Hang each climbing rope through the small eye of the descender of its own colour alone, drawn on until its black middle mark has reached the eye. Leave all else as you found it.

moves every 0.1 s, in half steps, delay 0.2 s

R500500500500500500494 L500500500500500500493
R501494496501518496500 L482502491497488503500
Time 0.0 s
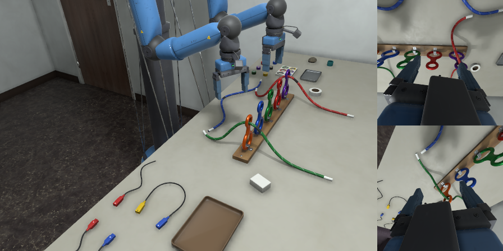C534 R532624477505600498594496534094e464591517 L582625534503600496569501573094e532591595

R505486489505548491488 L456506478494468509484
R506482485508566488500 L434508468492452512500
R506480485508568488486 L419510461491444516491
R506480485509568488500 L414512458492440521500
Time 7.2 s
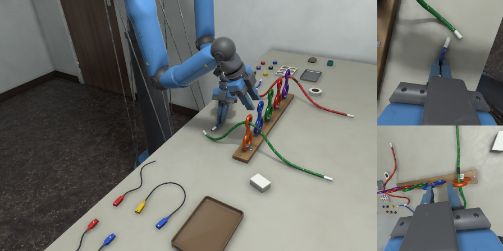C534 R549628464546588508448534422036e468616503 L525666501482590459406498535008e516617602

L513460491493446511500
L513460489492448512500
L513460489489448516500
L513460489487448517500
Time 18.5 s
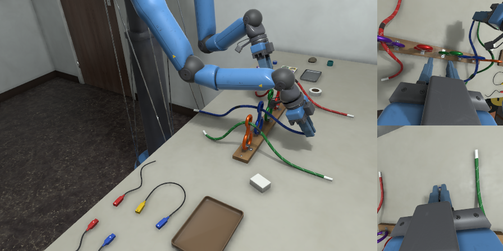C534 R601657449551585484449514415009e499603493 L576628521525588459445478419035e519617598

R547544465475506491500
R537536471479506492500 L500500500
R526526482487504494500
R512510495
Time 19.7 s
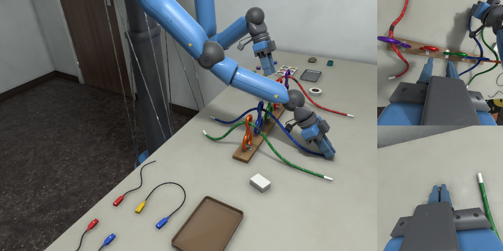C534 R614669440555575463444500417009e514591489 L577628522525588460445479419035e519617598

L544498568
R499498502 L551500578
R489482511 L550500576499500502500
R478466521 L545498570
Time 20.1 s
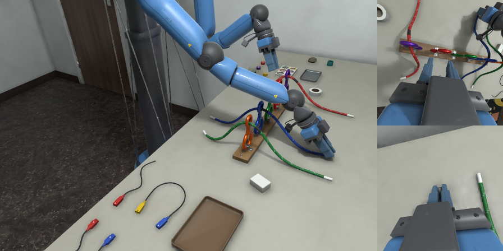C534 R614668440555575463444500417018e514592489 L585627533525588459445478419035e518617600

R472452534 L545498570500498500500
R474436557501494504500 L550498576498498499500
R478426579500490506500 L555498581498500501500
R482422590502488509500 L555500586
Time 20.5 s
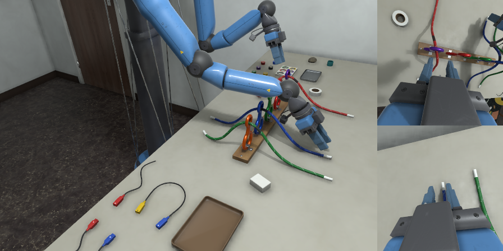C534 R609660446555575464445500417031e505601494 L596627549524588459446477419035e519617601

R482424595502488509503 L553500581
R483432601502486509500 L543500564499498502500
R481446609504486509500 L530498543
R479458616504484509500 L515498521
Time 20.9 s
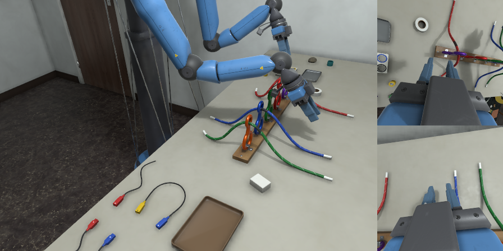C534 R604641469553579470454497411034e496607504 L608627569523587457446474420035e527617602

R477466620504484509500
R477470620504484509500
R477470622504482509500
R477470622504482509500
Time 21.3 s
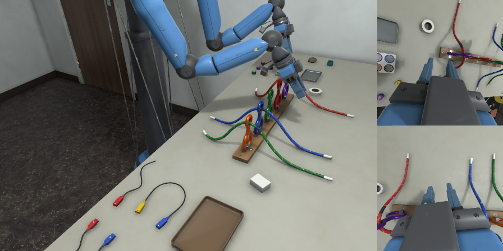C534 R599633495551583478465497406034e493609512 L610627571523587457447474419035e528616602

R479474623504482509500
R479484623504482507500
R478502618504482507503
R482532605505484505500
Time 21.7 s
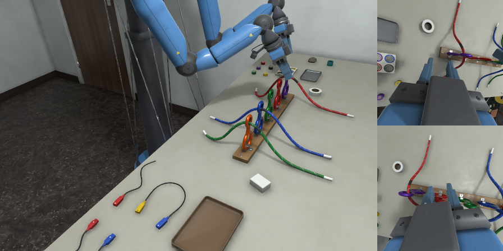C534 R594628522548587487478498402034e493609519 L610627571523587457447475419035e528616602

R485554587505488505500
R486560567503490503500
R489550547501492502500
R494526523
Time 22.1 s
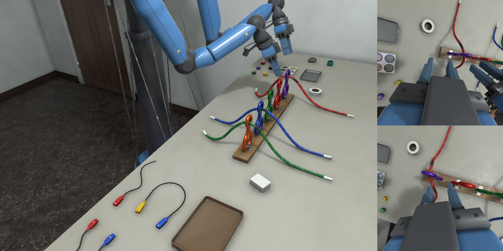C534 R590638542546589494488499401037e490610524 L610627571523587457447475419035e528616602

R498506506
R500500500
hold
hold
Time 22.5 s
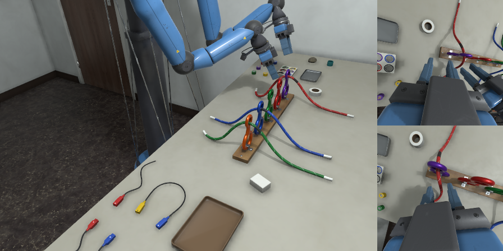C534 R589641545545589495490499401037e489610524 L610627571523587457447475419035e528616602

R508516500
R515532498502500499470
R518536497
R515532498500500500464
R511518499500500500500
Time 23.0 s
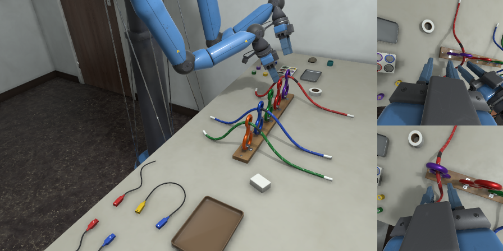C534 R592646544546589496490500401036e490610524 L610627571523587457447474419035e528616602

hold
R498500499
R491498502500498500500
R465490505499486504500
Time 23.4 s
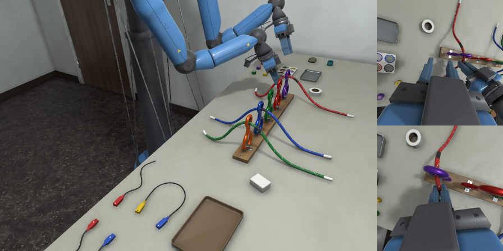C534 R594649544545589496490501401008e491609524 L610627571523587457447474419035e528616602

R433482509498474506500
R411478509498466506500
R399478504498460508500
R395482488498456508500
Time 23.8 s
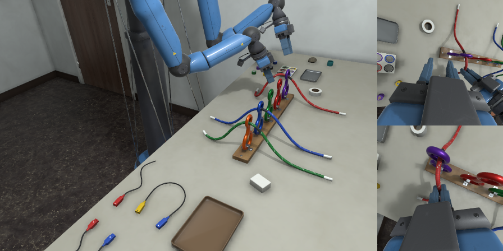C534 R581646546543590503507499400008e481613521 L610627571523587457447474419035e528616602

R396490470498454506500
R399498454501452504500
R402504442501452502500
R405506437502452501500
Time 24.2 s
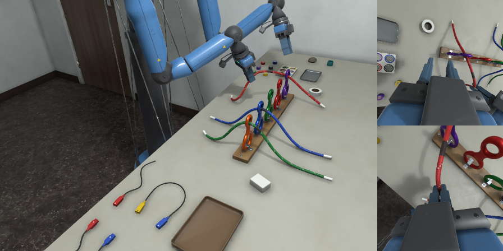C534 R560643541537592514537499407008e468616517 L610627571523587457447474419035e528616602

R406510435502454499500 L499500498
R408518435503454497500 L493500479501502502500
R412528435503458497500 L485500455500502506500
R422540437501474498500 L481500433498502508500
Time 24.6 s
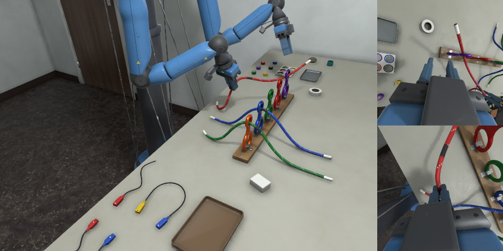C534 R536646525529591530571500430008e444617515 L609627569522588457446474420035e528616602

R428552439 L477502417497502510500
R435562441 L474502412497502510500
R441568442 L474502414497504510500
R449564451 L480500430498502508500
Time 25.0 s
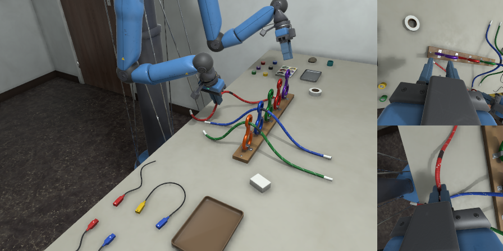C534 R522655514526590534579500439008e434615521 L605627554516589456447470421035e529616600

R459552460500502500522 L487500451496502505500
R475532477 L492500475
R492512492498500501500
hold
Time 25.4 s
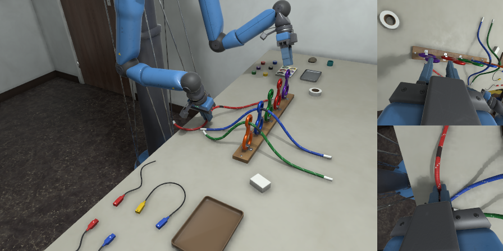C534 R512667504527590535579500438008e431613531 L601628541511588455447466422035e532616596

hold
hold
hold
hold
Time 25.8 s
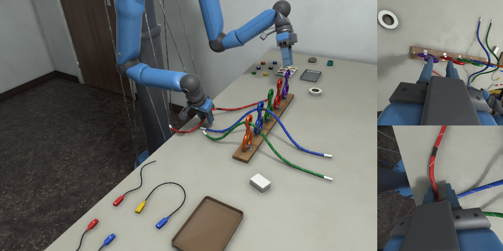C534 R511668503526590534579500439030e432612531 L601628541511588454447466422035e532616596

R500494500
R501472496500502500500
R511454497500504500500
R551462518500510500500
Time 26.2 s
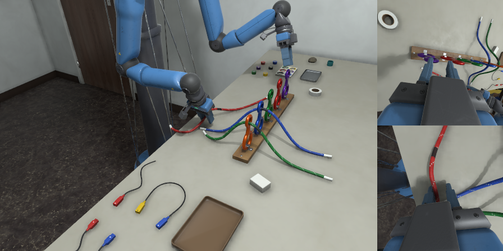C534 R511666503526590534579500438030e432612531 L601628541511588454447466422035e532616596

R590480543499516502503
R606488554499518502500
R607490556500520500500
R607490556500520500500
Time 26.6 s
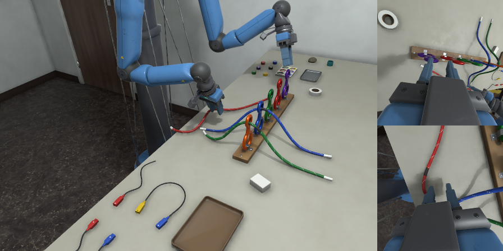C534 R528659511529591530572500430030e437615520 L601628541511588454447466422035e532616596

R607490556501520498500
R609488557501520498500
R606488558502518499500
R605490556502518499500
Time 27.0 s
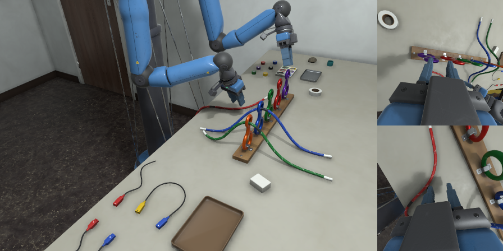C534 R552657523533591525560500420033e454617514 L601628541511588454447466422035e532616596

R602490553501518498503
R585492544501516498500
R564494532501512498500
R533496517
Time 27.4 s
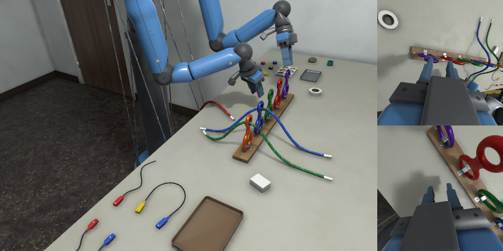C534 R573655535537591521549500413033e473616515 L601628541511588454447466422035e532616596

hold
R500498500
hold
hold
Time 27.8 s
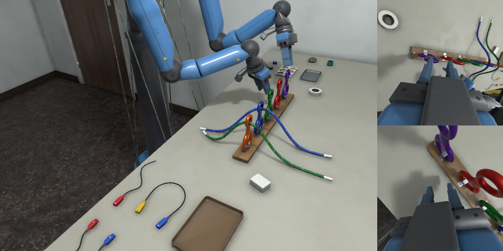C534 R578654537538590520547500412036e477615516 L601628541511588454447466422035e532616596

hold
hold
hold
hold
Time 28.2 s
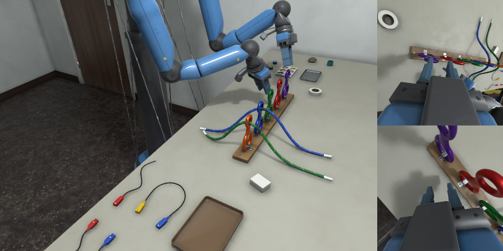C534 R578654537538590520547500412036e477615516 L601628541511588454447466422035e532616596

hold
L501510542509502496500
R500500500 L501522587518504495500
R500500500 L502526613521506491500
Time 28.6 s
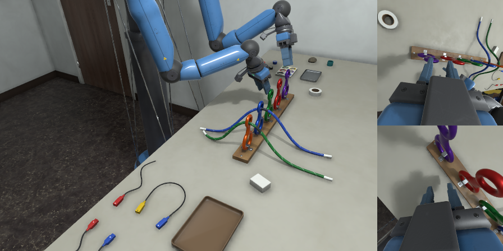C534 R578654537538590520547500412036e477615516 L601629544511590457446469422035e531616597

L502528623524508490500
L501530627525508490500
L502530629527506491500
L502530629527506491500
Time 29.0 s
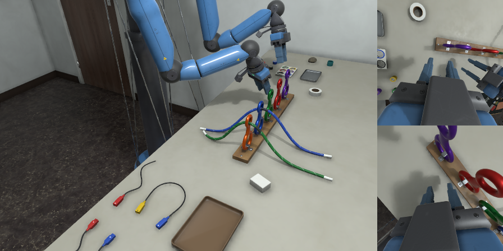C534 R578655537538590520547500412036e477615516 L602634567515594469441484421035e525617600

L500530629527508491500
L496530628529508491500
L492530628529508491500
L482528628529508493500
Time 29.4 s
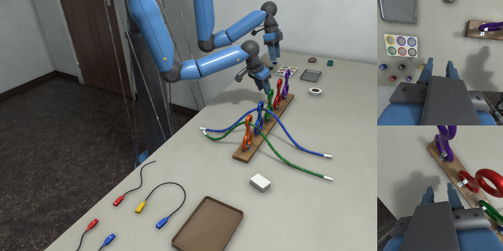C534 R578655537538590520547500412036e477615516 L601642599521597490435506424035e516617603

L472528625528510497500
L459528619517512505500
L446528614509514511500
L436530607506514514500
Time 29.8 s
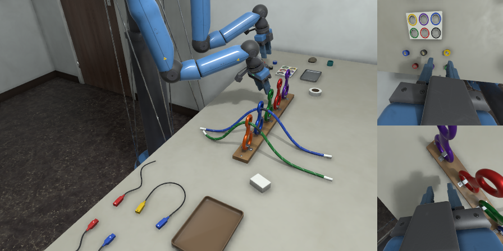C534 R578654537538590520547500412036e477615516 L597647623523597504431519431035e511617602

L427528600504514516500
L422526597504514516500
L420524594504514516500
L428522582503512513500
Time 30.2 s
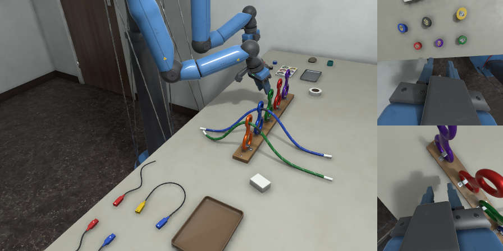C534 R578655537538590520547500412036e477615516 L582654646513599505422513439035e510617600

L442518567501510511500
L467510539502506507500
L488504513
hold
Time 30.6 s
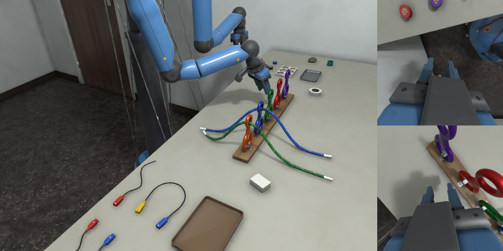C534 R578654537538590520547500412036e477615516 L567658663505600505416507447035e513617601

hold
R489474489
R478446473500504500504
R472438445499518504500
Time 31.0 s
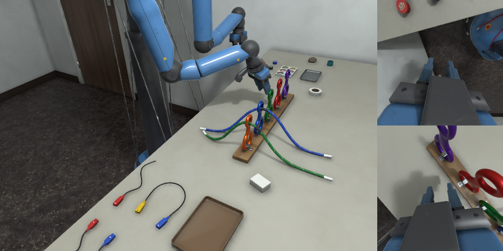C534 R577652536538590520547500412036e477615516 L567658663505600505416507447035e513617601

R471440415496530505507 L500498500
R472442399495536505500
R473444395495538505508
R471448393493540502500
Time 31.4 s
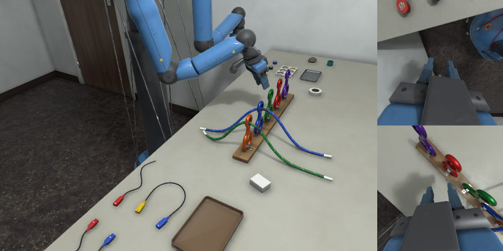C534 R571639519539592511529499404043e474615513 L567658663505600506416507447035e513617601

R470456388493540502503
R469468386494540500500
R468476381492542498500
R469484379493544496500
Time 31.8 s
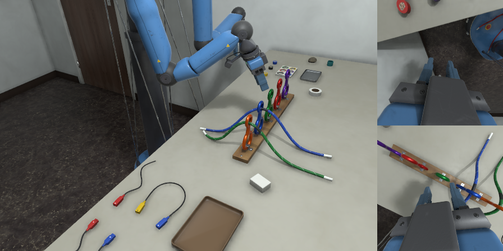C534 R565629498539592497503496400048e474615511 L567658663505600506416507447035e513617601

R469490379493544494505
R467498379492544492500
R466506381492542490500
R468522383492540490500
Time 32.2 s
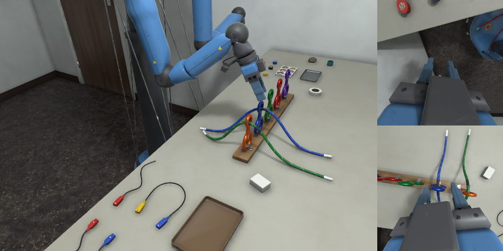C534 R557627468539590478467492406053e471616507 L567658663505600506416507447035e513617601

R468538388493538488505
R469550392494538486500
R471558395494536486500
R473560403494532486500
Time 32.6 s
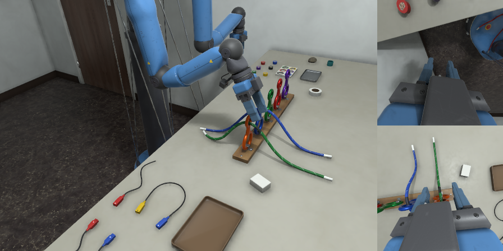C534 R551632447539585465443492418058e468616506 L567658663505600506416507447035e513617601

R475560410494530486505
R477562417494528486500
R478564428494524486500
R485564455496514491500
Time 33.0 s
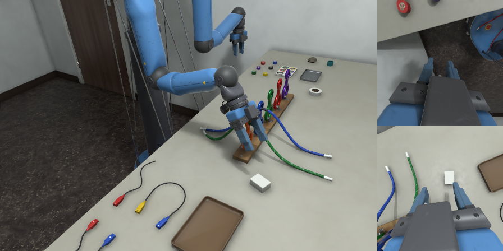C534 R545648423538579452423498436063e465616505 L567658663505600506416507447035e513617601

R495560482
R499536496
R498510499
hold
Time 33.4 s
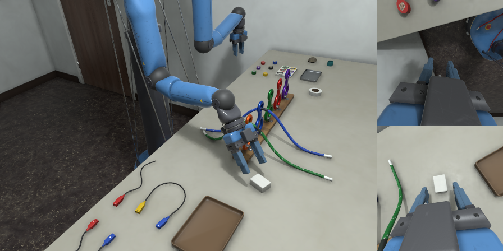C534 R543659417538577448419500441063e465616504 L567658663505600506416507447035e513617601

hold
R505516495
R511532491
R509536490
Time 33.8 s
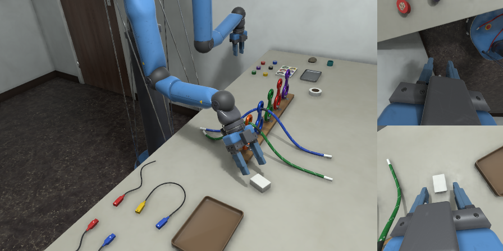C534 R544661417538577448419500441063e465616504 L567658663505600506416507447035e513617601

R506534493500500500496
R503530497
R500526500
R500516500
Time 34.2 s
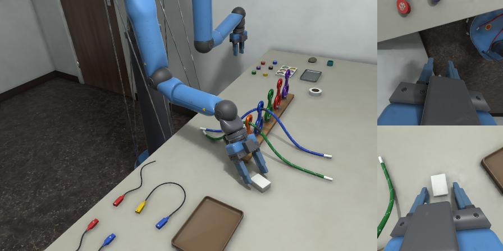C534 R545669415538577448419500441063e467616502 L567658663505600506416507447035e513617601

R500504500500500500496
hold
R499500502500500500496
hold
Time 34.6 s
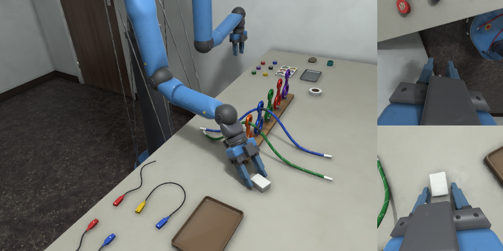C534 R545671415538577448419500441055e467616502 L567658663505600506416507447035e513617601

R500498500500500500496
hold
R500500500500500500496
R500500500
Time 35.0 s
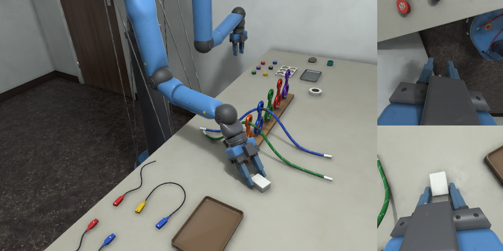C534 R545671415538577448419500441047e467616502 L567658663505600506416507447035e513617601

R500500500500500500496
hold
R500500500500500500496
hold
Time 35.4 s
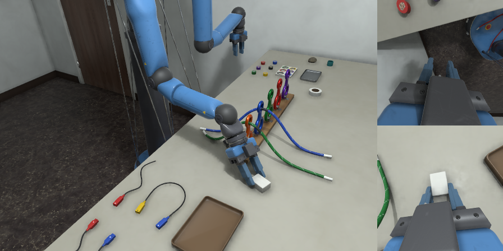C534 R545671415538577448419500441040e467616502 L567658663505600506416507447035e513617601

R500494500
R497466495
R490436491
R474420489504502501500
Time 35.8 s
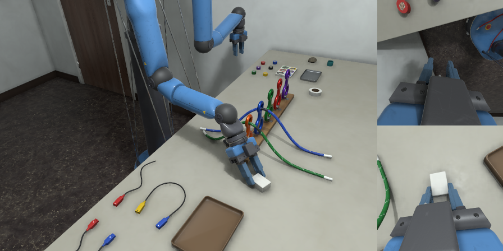C534 R545668415538577448419500441039e467616502 L567658663505600506416507447035e513617601

R454420487508506502500
R428442491515510504500
R405470497521514508500
R394490508524516511500
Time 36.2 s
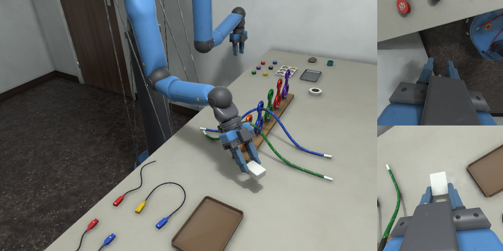C534 R535652413534581452417502445039e465616502 L567658663505600506416507447035e513617601

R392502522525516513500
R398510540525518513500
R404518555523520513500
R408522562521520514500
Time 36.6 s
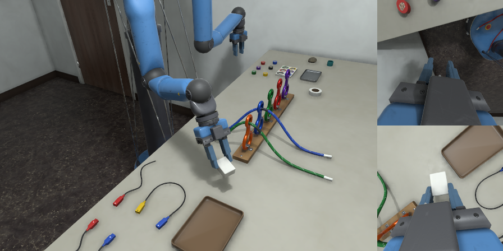C534 R512651417522591464410505456039e460617506 L567658663505600506416507447035e513617601

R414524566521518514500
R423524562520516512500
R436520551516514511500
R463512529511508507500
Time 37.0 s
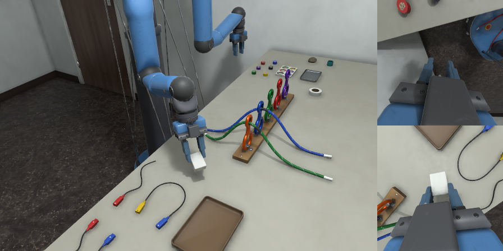C534 R495655430511596475405502467039e456617513 L567658663505600506416507447035e513617601

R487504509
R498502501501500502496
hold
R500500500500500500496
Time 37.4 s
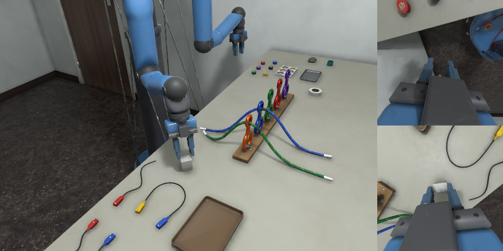C534 R488657435506598480404500472036e453617518 L567658663505600506416507447035e513617601

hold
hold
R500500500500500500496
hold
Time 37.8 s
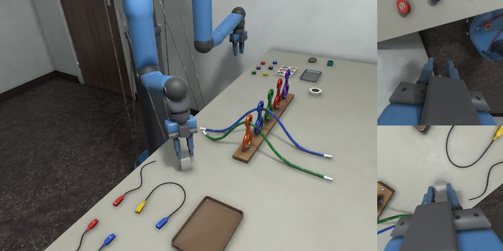C534 R488657435506598480404500472032e453617518 L567658663505600506416507447035e513617601

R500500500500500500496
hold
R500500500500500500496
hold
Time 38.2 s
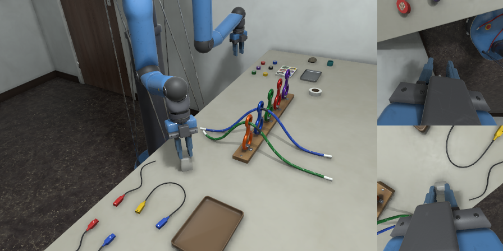C534 R488657435506598480404500472024e453617518 L567658663505600506416507447035e513617601

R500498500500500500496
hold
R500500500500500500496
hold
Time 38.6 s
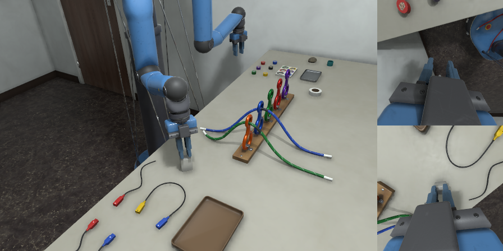C534 R488657435506598480404500472016e454617518 L567658663505600506416507447035e513617601

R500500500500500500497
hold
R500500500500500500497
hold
